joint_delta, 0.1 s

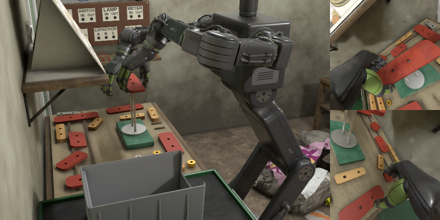R joints 63 63 -62 115 71 -62 15, 474 -217 118, 0 0 -100, 81 58 0, 78, tips 14 0 124, 21 94 126, 4 93 125, -13 94 121, -28 93 108. L joints 103 33 -90 117 67 -84 85, 460 53 224, -1 -5 -100, -100 4 1, 50, tips 17 -14 124, 21 -79 126, 4 -78 125, -13 -78 121, -28 -87 109. Torso joints 466. Base. Camera 701 1181 630, -27 -88 -40, -95 30 -1

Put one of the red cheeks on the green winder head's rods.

R500500500500500500500501t500500500i500499500m500500500r500500500l500500500 L501502483505492513509485t500466491i500519497m500509498r501505499 B500500500
